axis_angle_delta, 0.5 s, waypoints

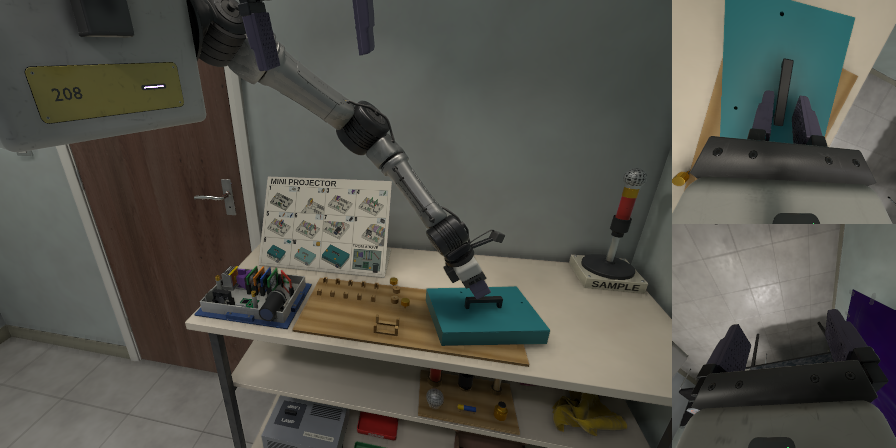R 437 51 651, 5 14 -99, 91 40 11, 94. L 508 547 111, 42 32 -85, 60 -80 0, 26. Base. Camera 702 -264 640, -56 72 -41, 80 60 -4

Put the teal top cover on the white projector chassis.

left position: 1.5 1.2 -3.4; rotation: -0.06 0.11 0.99 0.1; gripper: 3.8
base: 0.0 0.0 0.0
